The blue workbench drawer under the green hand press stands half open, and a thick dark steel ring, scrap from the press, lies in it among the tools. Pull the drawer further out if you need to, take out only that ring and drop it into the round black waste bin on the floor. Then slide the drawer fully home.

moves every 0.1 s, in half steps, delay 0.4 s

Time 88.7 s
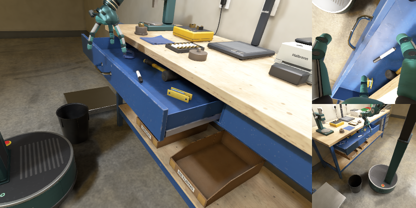C531 R456556469500600500584500554148t500416653i573542653m427542653e411476463

hold
R500498511500506500500t500506500i495497500m505497500
R498496530499516502500t500512500i490494500m510494500
R496492548498526504500t500511500i490494500m510494500
R495486559498534504500t500509500i491495500m509495500
R493484565499538502500t500506500i491495500m509495500
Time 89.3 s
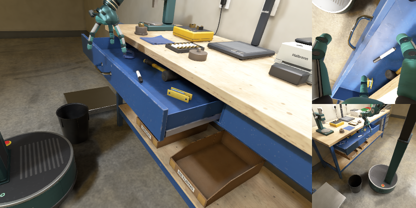C531 R456556469500600500585500553148t500417653i572541653m428541653e411475463

R492484567499538502500t500505500i491495500m509495500
R488484565499538502500t500505500i491495500m509495500
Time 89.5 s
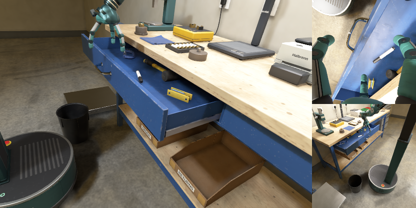C531 R456556474499600499589501545131t500426653i564537653m436537653e414472466

R491480564500538500500t500507500i491495500m509495500
R489482563500538500500t500508500i491495500m510495500
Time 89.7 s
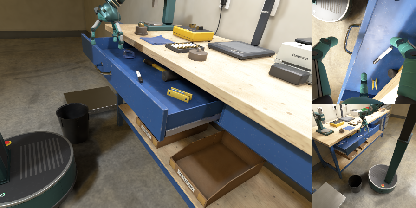C531 R455554481498600499595502532121t500430653i559534653m441534653e416469469

R489480563500538500500t500508500i490494500m510494500
R486480564500538500500t500508500i496498500m504498500
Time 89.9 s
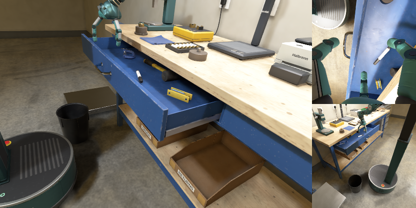C531 R454553486498600499597503522113t500433653i555532653m445532653e417467470

R484480563500538500500t500508500i496498500m504498500
R483480562501538498500t500508500i497498500
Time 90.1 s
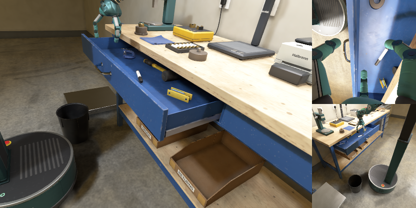C531 R453551493497600498600503508102t500437653i550529653m450529653e416466473

R485480561501538498500t500497500i498499500
R483480561501536498500t500507499i486492497m514492497
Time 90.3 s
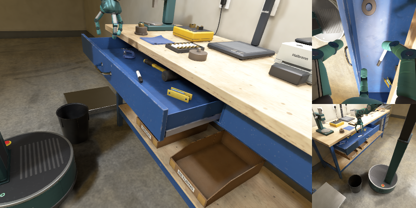C531 R452548500497600498600503494090t500442653i544526653m456525653e415467475

R483478561502536496500t500503500i499500500m501499500
R483480552502534496500
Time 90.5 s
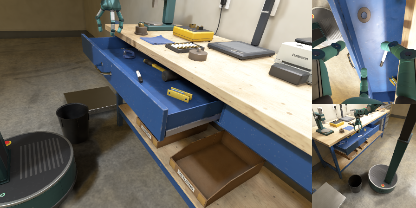C531 R450546507497600499598502480085t500447653i543525653m457525653e413469477

R485482544501528498500t500501500
R492490527501518498500
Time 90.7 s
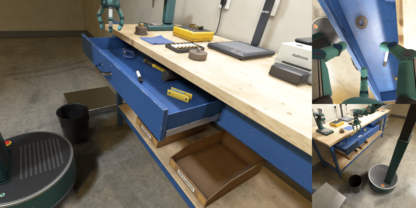C531 R448543515498600499593501464080t500447653i540523653m460523652e409472479

R497496512
hold
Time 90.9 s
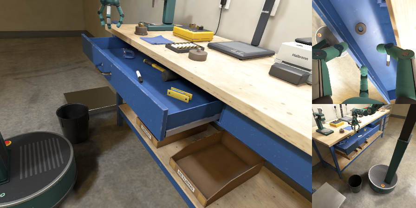C531 R446541521499600500588500452074t500452653i538522652m462522652e406474480

hold
hold
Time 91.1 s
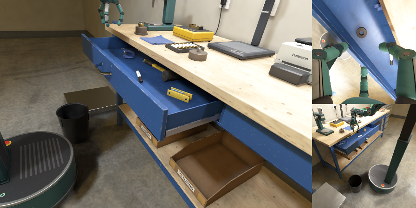C531 R445540525500600500584500446078t500452653i540523653m460523653e404475481

hold
R500502500
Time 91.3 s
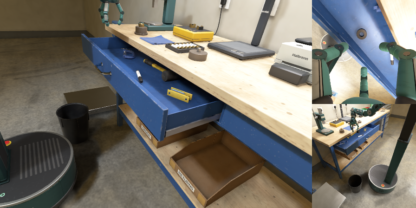C531 R445540525500600500584500445078t500452653i541523653m459523653e404476480

R500508500e500506500
R500518500e500518500
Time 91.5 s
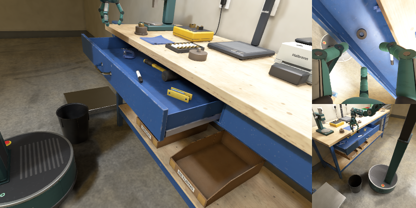C531 R445540525500600500584500446078t500452653i541523653m459523653e404476480

R500530500e500532500
R500542500e500540500
R500552500e502542501
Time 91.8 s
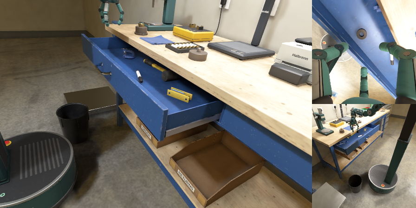C531 R445540525500600500584500446078t500452653i541523653m459523653e404476480

R500550500e502540501
R502544501e502540501
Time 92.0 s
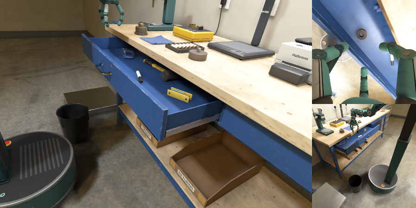C531 R445542525500600500584500446078t500452653i541523653m459523653e404477480

R502540501e502542501
R500542500e500544500
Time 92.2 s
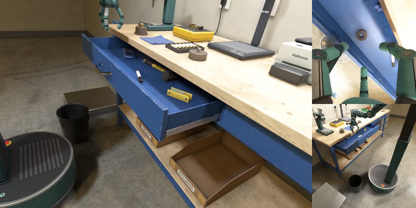C531 R445548525500600500584500446078t500452653i541523653m459523653e404483480

R500542500e500544500
R500544500e501544498
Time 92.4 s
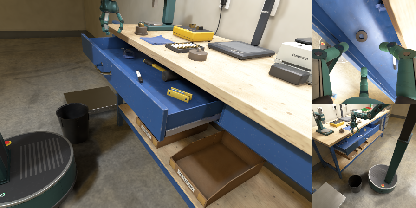C531 R445553525500600500584500446078t500452653i541523653m459523653e404488481

R500542500e501544498
R500540500e501544498
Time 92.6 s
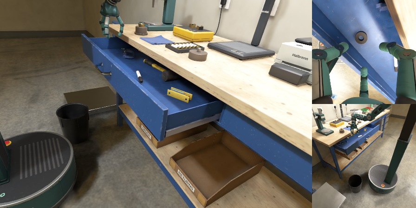C531 R445558525500600500584500446078t500452653i541523653m459523653e404492481

R498542499e500544500
R498544499e500542500
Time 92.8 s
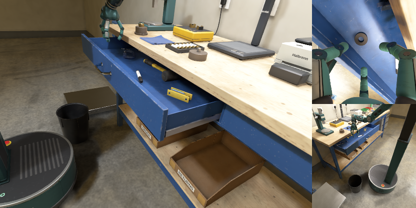C531 R445562525500600500584500446078t500452653i541523653m459523653e404497481

R500542500e500540500
R500538500e500540500
